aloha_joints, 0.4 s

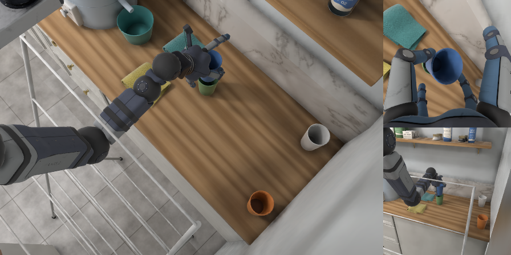R joints -1 19 91 0 -67 90, 576 12 199, 68 2 -73, 2 -100 0, 67, tips 0 -41 147, 90 0 145, 0 42 147, -95 0 143. Torso joints 565. Base. Camera 142 -329 1150, 24 22 -94, 72 -69 2
[-0.021, 0.330, 1.595, -0.003, -1.173, 1.575, 0.44, 0.000, -0.041, 0.147, 0.090, 0.000, 0.145, 0.000, 0.042, 0.147, -0.095, 0.000, 0.143, 0.565, 0.000, 0.000, 0.000]

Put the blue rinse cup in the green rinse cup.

[-0.019, 0.326, 1.581, -0.008, -1.153, 1.579, 0.35, 0.000, -0.032, 0.145, 0.090, 0.000, 0.145, 0.000, 0.028, 0.143, -0.095, 0.000, 0.144, 0.565, 0.000, 0.000, 0.000]
